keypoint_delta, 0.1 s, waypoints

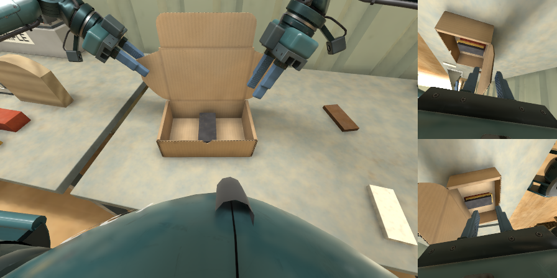R 106 220 327, -41 90 -14, 10 -10 -99, 36. L -166 221 422, 71 71 1, -2 1 100, 36. Base. Head 6 51. Camera 1256, 0 78 63, 100 0 0

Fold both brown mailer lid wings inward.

R529493516499500487461475495 L504504500500500500500500500 B500500500 E502496
